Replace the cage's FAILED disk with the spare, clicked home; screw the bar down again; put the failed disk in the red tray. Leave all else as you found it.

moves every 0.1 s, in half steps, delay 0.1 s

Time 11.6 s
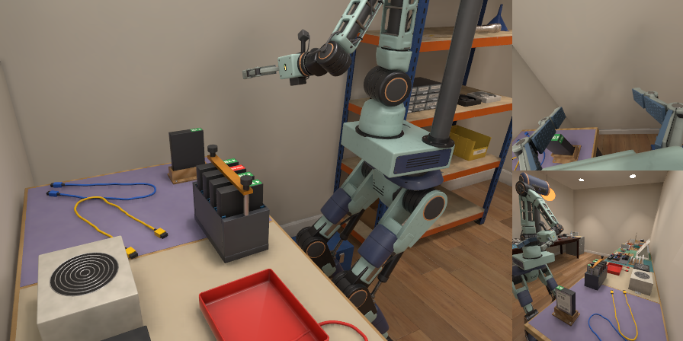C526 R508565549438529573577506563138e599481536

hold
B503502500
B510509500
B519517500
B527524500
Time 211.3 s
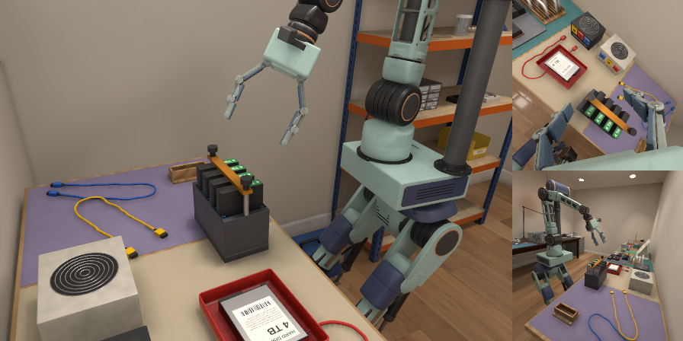C526 R503565430458585469409461516110e600481502

done
